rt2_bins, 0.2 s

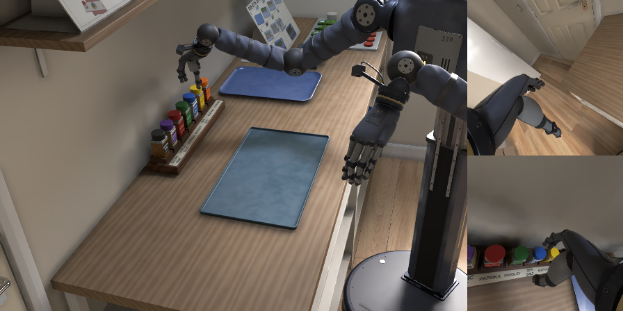R 357 -768 1076, 1 0 -100, -5 -100 0, 70, tips 15 4 124, 23 89 126, 6 89 126, -10 40 66, -21 39 59. L 565 84 1205, 0 0 -100, -100 0 0, 96, tips 15 12 123, 21 -106 124, 4 -106 125, -13 -107 122, -28 -104 102. Base. Camera 1422 618 1882, -56 -63 -54, -71 70 -7

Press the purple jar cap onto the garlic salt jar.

0 96 119 138 128 128 128 69 128 128 128 128 128 128 128 128 128 128 128 128 128 128 128 128 128 128 128 128 128 0 128 128 128 128 128 128 128 128 128 128 128 128 128 128 128 128 128 128
